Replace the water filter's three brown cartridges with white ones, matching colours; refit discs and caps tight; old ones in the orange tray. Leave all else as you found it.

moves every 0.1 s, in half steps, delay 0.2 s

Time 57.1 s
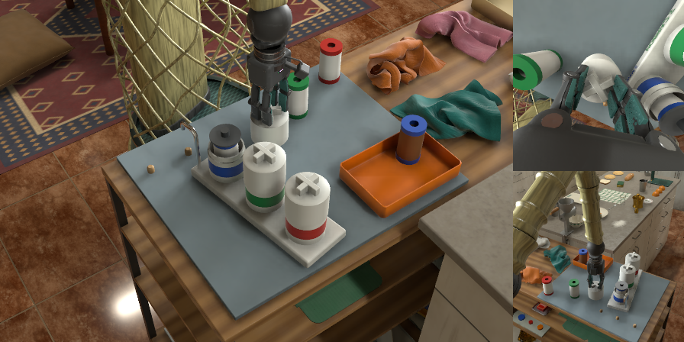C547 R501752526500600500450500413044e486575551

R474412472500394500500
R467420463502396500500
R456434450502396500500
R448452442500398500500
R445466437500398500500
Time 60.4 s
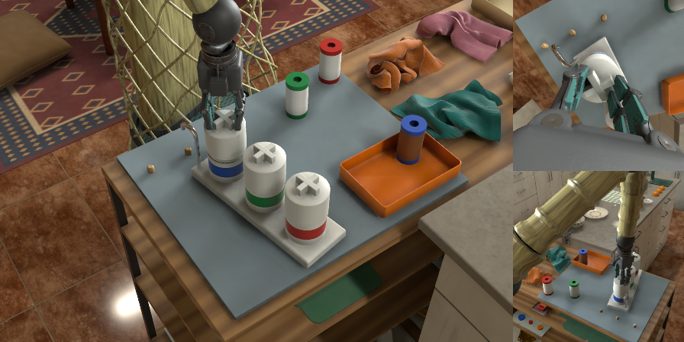C547 R478739501500600500600500494044e431575532

R502504500500548500500
R502504500500594500500
R502504500500616502500
R502504500500620502500
R500504500500620502500
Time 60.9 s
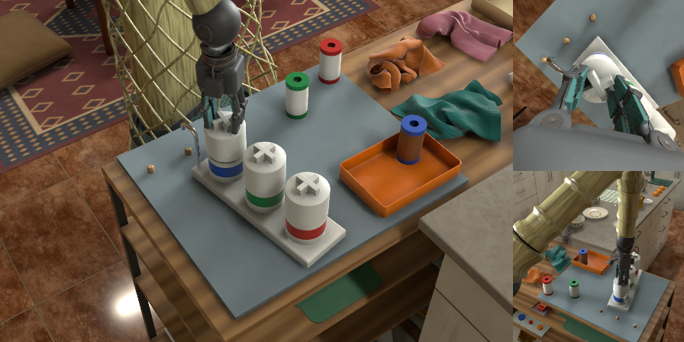C547 R478739501501600500592500460044e438573534

R500504500500622502500
R500502502500622504500
R500502502502622504500
R500502502502620502500
R498502502502620504500
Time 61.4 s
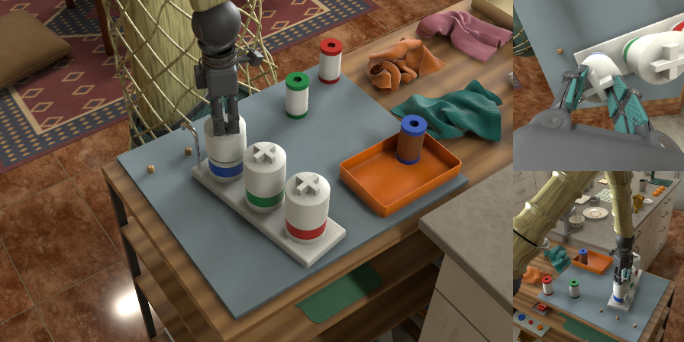C547 R478739501501600499504499400044e455570540

R498500504502620502500e572506526
R500500504502620502500
R500500504504620502500
R500500504504622502500
R500500504504620502500
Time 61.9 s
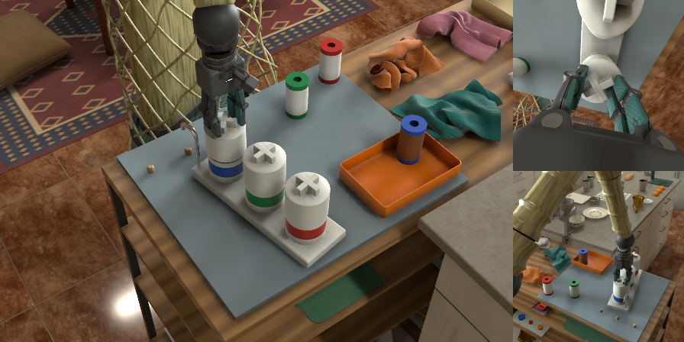C547 R478739500501600499412500452044e471570546

R500500504504622500500
R502500504504622500500
R502500504502620500500
R502500504502620500500
R502500504502616500500
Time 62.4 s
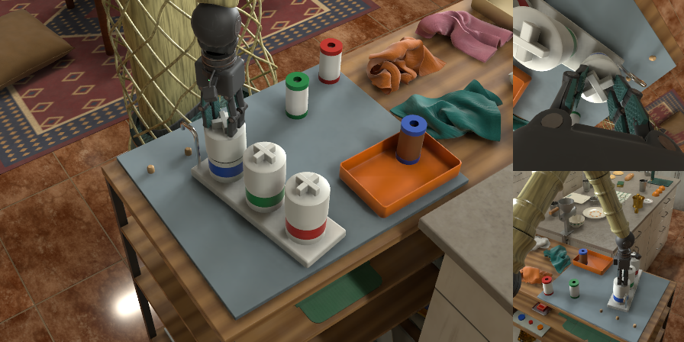C547 R478740501500600499426501567044e492575555

R502500502502600500500
R502500502502578500516e558534529
R502500502502542500500
R502500500502514500500
R500500500
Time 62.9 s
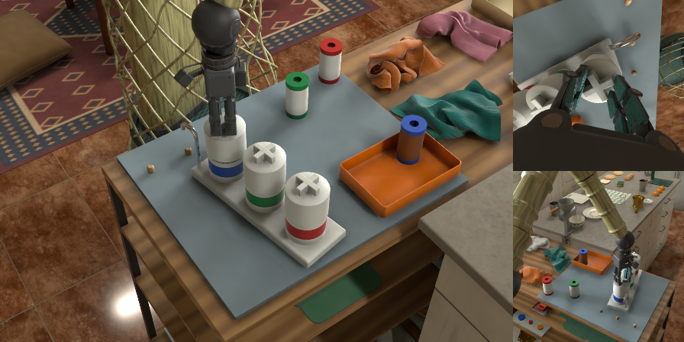C547 R478740501500600499501501600044e505582561

R500500500500496500500
R500498502500474500500
R500496502500446500500
R500498502502416500500
R498500500502394500500
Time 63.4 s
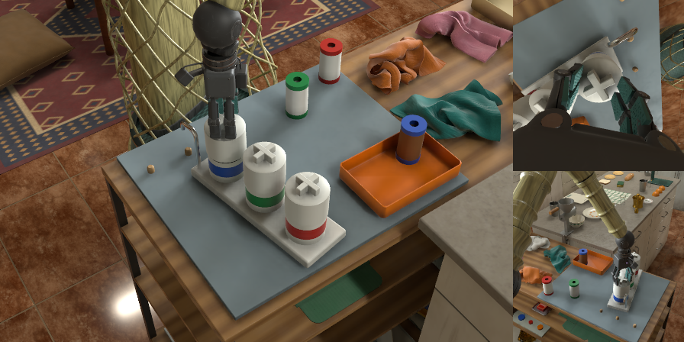C547 R478740501500600500500500600060e506582562

R500500500500386498500
R500500502500386498500e428472466
R500498502500384500500
R502498500500384500500
R502498502500386498500
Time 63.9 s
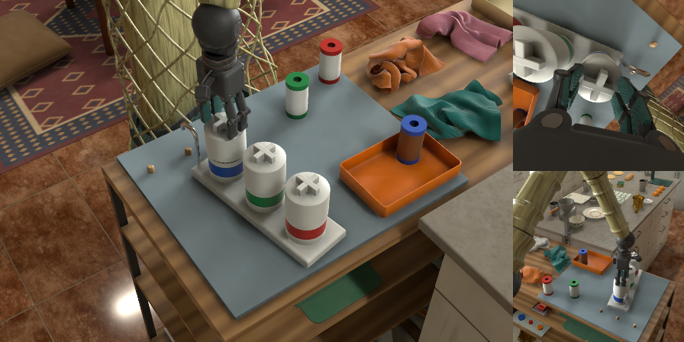C547 R478740501500600500419500558060e489575553

R500498502500386498500
R498500500500384500500
R502500500500386500500
R502498502500386500500
R502498502500384500500
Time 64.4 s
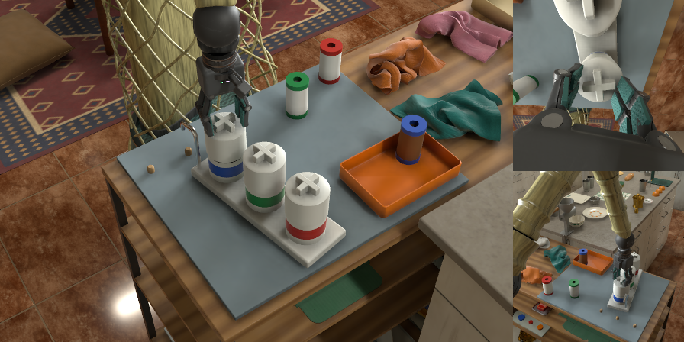C547 R478740501500600500411500455060e472571546

R498500502500386500500
R500500500500386498500e449502480
R500498500502386500500
R502498502500386500500
R500500502500386500500
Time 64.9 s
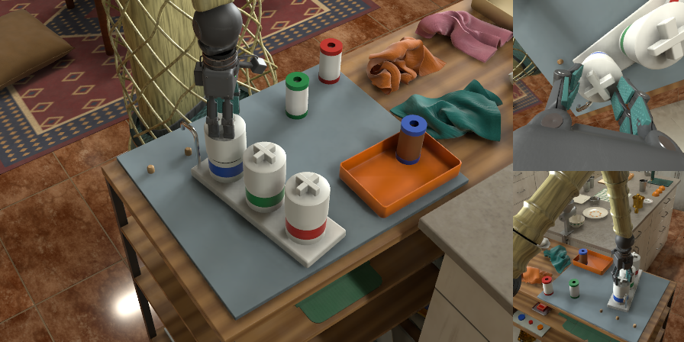C547 R478740501500600500509500400060e455570539

R500500502500384498500
R500500500500384498500
R500500500500390500500
R500498500500412500500
R502498502500440500500
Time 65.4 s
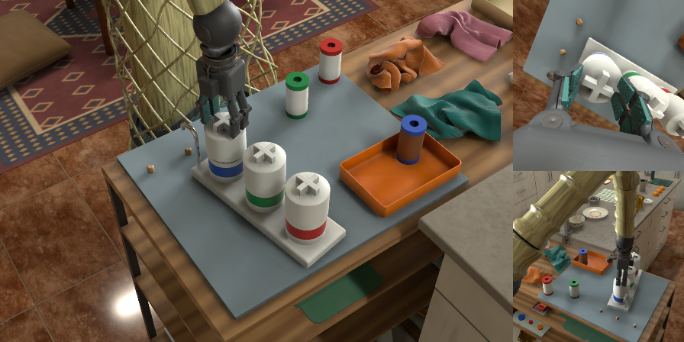C547 R478740501500600500588500452060e441573534

R502498502500468500500
R502498502
hold
hold
R500500502500502500473
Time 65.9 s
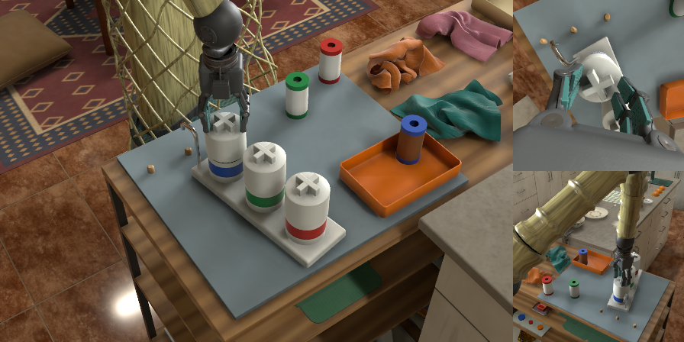C547 R478740501500600500600500500060e431576532

hold
R500498500500500500500
hold
hold
hold
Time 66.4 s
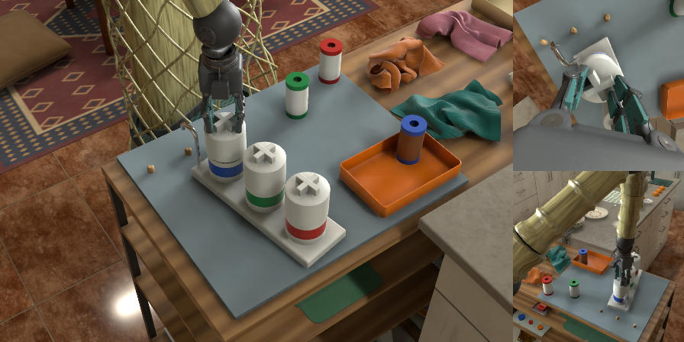C547 R478740501500600500600500499044e431576532

R502498500500514500500
R502498502500540500500
R502498502500572500500
R502500502500598500500
R502500502500612500500
R502500502500618502500
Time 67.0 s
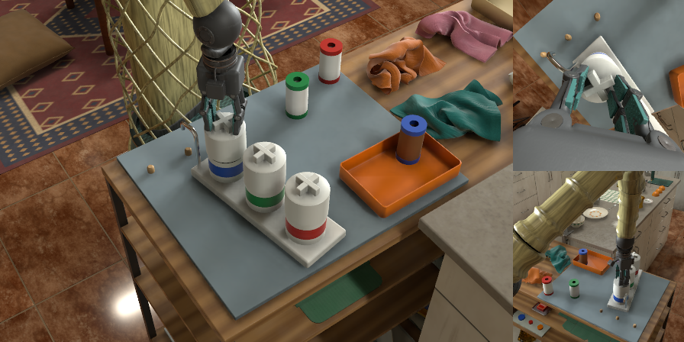C547 R478740501500600500596500470044e437574533

R500500502500618502500
R500500502500618502500
R500500502500618502500
R500500502500618504500
R500500502500618504500e572500526
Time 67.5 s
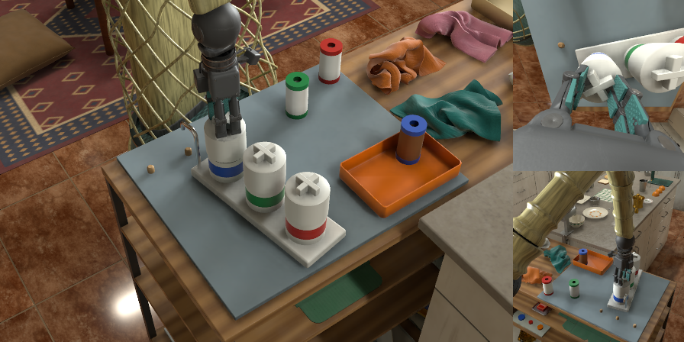C547 R478740501501600500519500402044e453571538

R500500502502618504500
R500500502502618504500
R500500502502618504500
R500500502502618502500e576510530
R500500504504616502500
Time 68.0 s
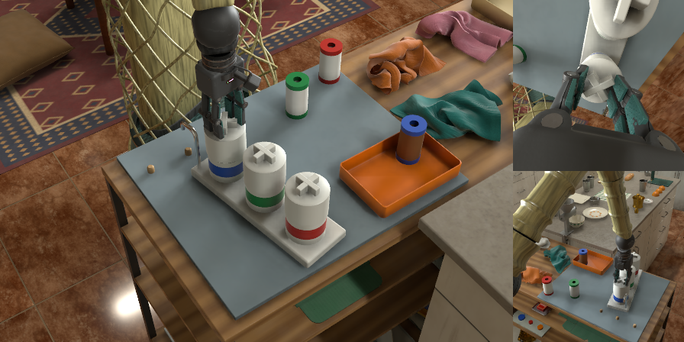C547 R478740501501600499420500440044e467571544

R500498502504616502500
R500498502504618502500
R502498502504604502500
R502498502502576502500
R502498502502546500516
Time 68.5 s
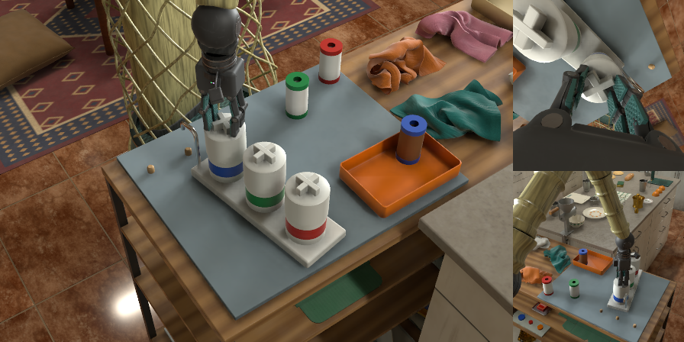C547 R478740501501600499411501545044e485574551

R500498502502520500500
hold
hold
R500500502502480500500
R500500502502444500500
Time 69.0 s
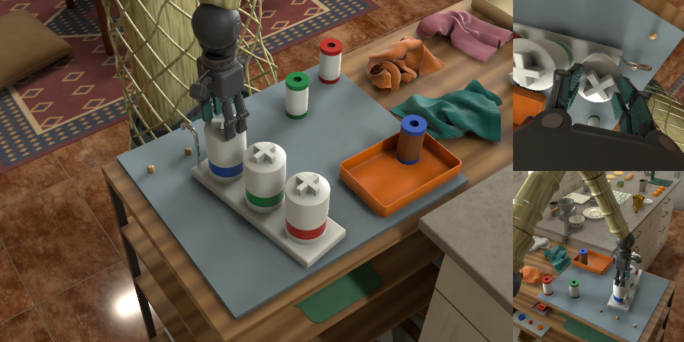C547 R478740501501600500435501576060e493576555

R500500502500412500500
R498498500500394500500
R500498500500386500500
R502498500500382498500
R502500502500380498500
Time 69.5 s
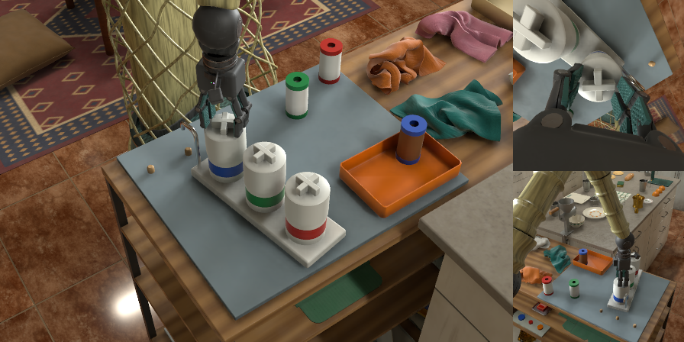C547 R478740501500600500404500528060e483573550

R500500502500382500500
R500500500500382500500
R502498502500382500500e451498482
R500498502500384500500
R500498502500384500500
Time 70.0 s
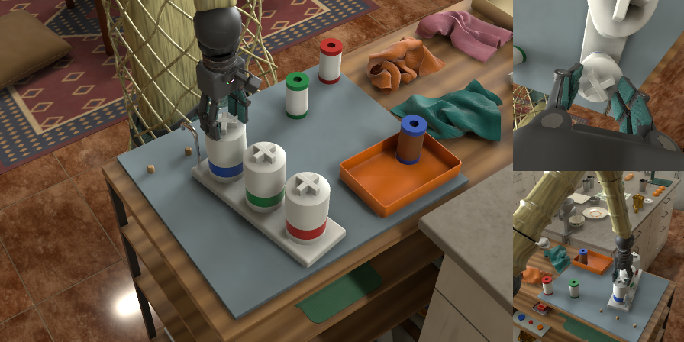C547 R478741501500600500434500425060e466571543

R500498500500382498500
R500500500502382498500
R500500502500396500500e453506482
R502500500500420500500
R502498502500452500500
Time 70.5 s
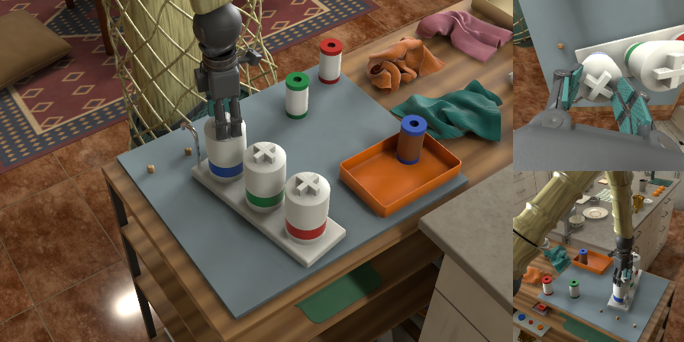C547 R478740501500600500537500407060e451572538

hold
hold
hold
R500500500500500500500
hold
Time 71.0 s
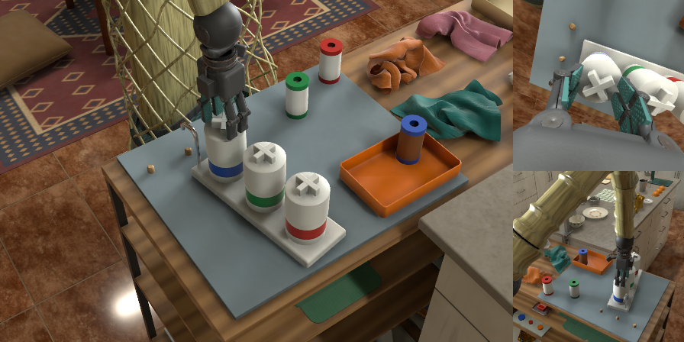C547 R478740501500600500570500429060e446572536

hold
R502498502500500500473
hold
hold
R500500502
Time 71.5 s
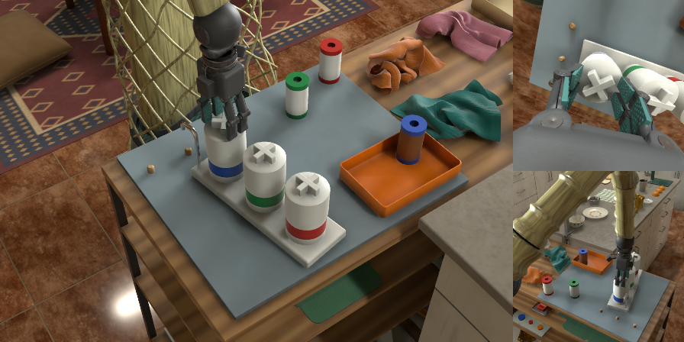C547 R478740501500600500571500429060e446572536

hold
hold
hold
hold
R500498500500528500500
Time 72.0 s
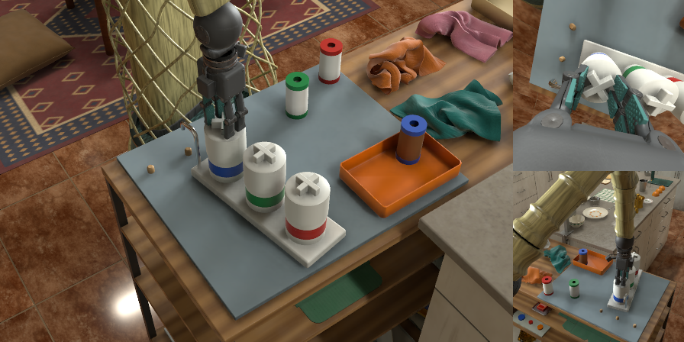C547 R478740501500600500571500429044e446572536

R500500502500574500500
R500500502500608500500
R500500502500620502500
R500500502500620502500
R500500502500618502500
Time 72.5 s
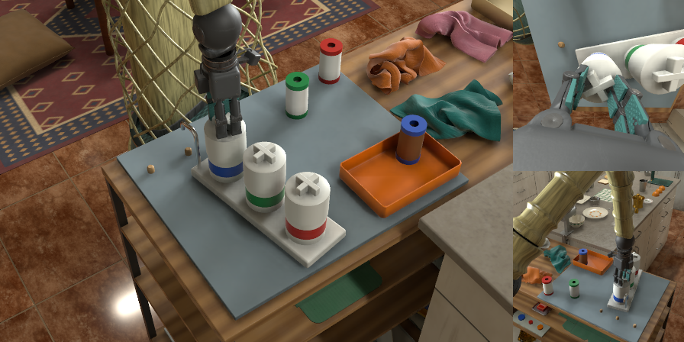C547 R478741501500600500520500402044e452571538

R500500502500620502500e570500526
R500500504500620504500
R500500504502618504500
R500500504502620504500
R500500504502620504500
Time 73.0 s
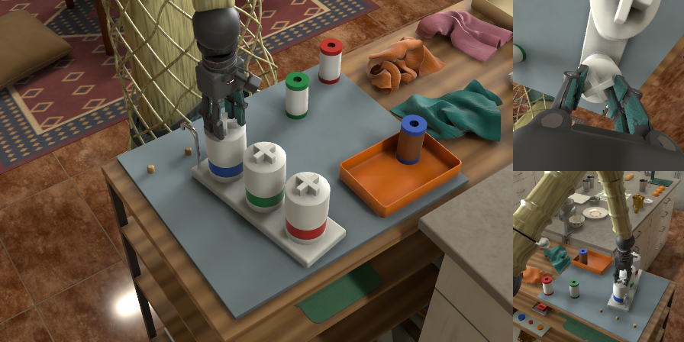C547 R478741501501600500421501439044e467571543

R500500504502618502500
R500500504502618502500
R500500504504618502500
R502500504504618502500
R502500504504620502500
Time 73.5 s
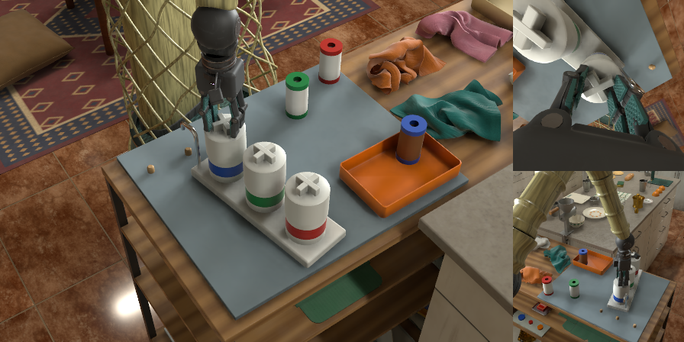C547 R478741501501600499410501544044e483573550

R502498502504620502500e595544546
R502498502504618502500
R502498502502602502500
R502498502502574502500e556536530
R502498500502546500500
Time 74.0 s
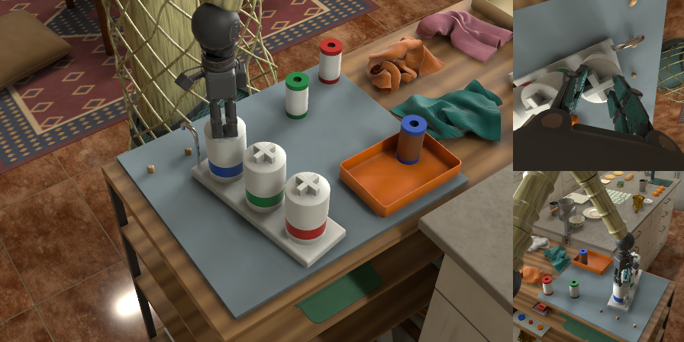C547 R478741501501600499499501600044e503581559

R500498500500536500500
R498498502500526500500
hold
hold
R498498502500512500512
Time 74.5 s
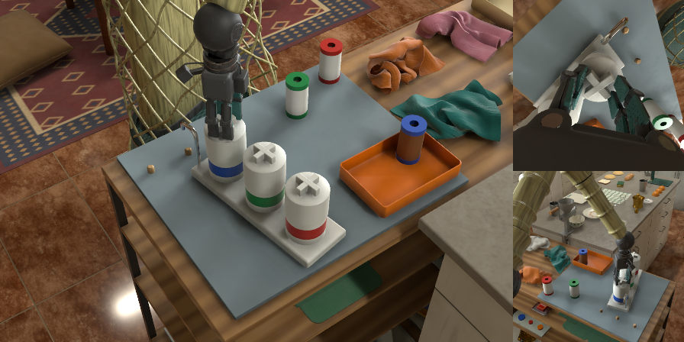C547 R478741501500600500526500597048e510586563

hold
hold
hold
R500498502
R500484502
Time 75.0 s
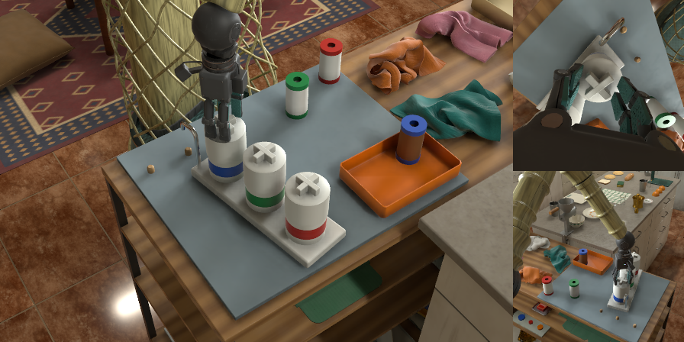C547 R478741501500600500530500595060e510586563

R500470500
R506464496500496500500
R513468489500488500506e511492519
R530470470500478500500e515500517
R546472451500470500505
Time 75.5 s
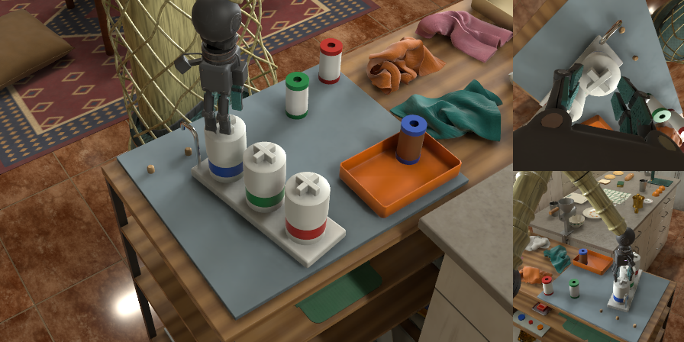C547 R479735500501600500529500596061e511583566

R559474438500462500500
R563478433500458500500
R559486440500462500500
R546496453500472500500
R528506472498482500500
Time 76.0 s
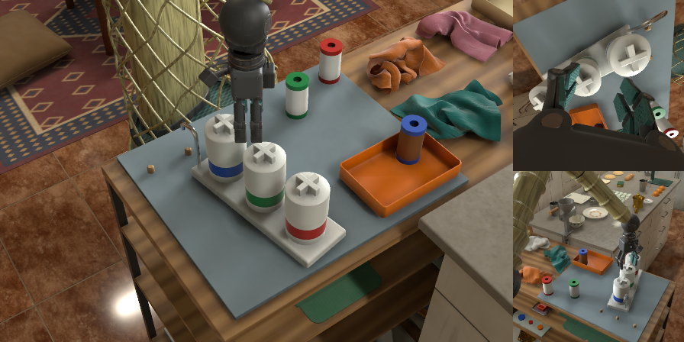C547 R494728484500600501494499600070e513586567

R513512487498490500500
R504512498
R500510502
R500506502
hold
